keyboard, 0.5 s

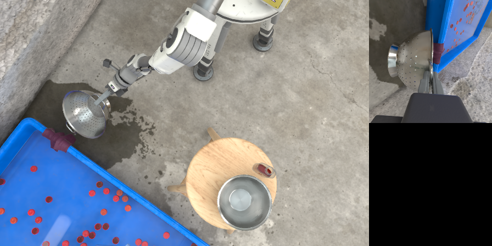R -345 1176 265, -72 56 -41, -32 -79 -52, 5. Camera 1438, -1 99 15, 100 1 0

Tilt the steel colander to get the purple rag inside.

> a29 f18 s42 k4 q1 j2 x5
